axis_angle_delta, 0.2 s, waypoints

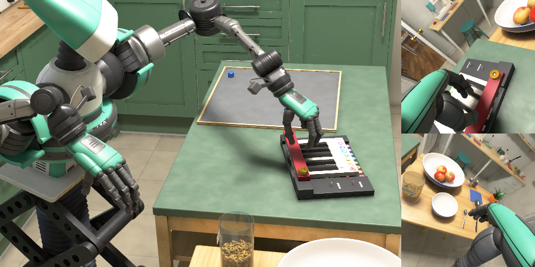R 403 -332 218, 1 0 -100, 100 1 1, 96, tips 15 -12 123, 21 106 124, 4 106 125, -13 107 122, -28 104 102. L 592 243 91, 1 0 -100, -99 11 -1, 33, tips 15 -23 124, 24 -71 125, 6 -71 125, -10 -40 66, -21 -39 59. Base. Camera 1086 -1215 915, -42 78 -46, 89 45 -4

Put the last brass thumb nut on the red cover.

right position: -0.1 0.0 0.0; rotation: -0.45 0.49 -0.74 0.6; thumb: 0.0 0.0 0.0
left position: -2.7 5.8 -0.1; rotation: 0.02 0.10 0.99 7.0; gripper: 3.3; thumb: 0.0 -0.1 0.0; index: 0.0 0.0 0.0; middle: 0.0 0.1 0.0; ring: 0.0 0.1 -0.1; little: 0.1 -0.1 0.0
base: 0.0 0.0 -0.1
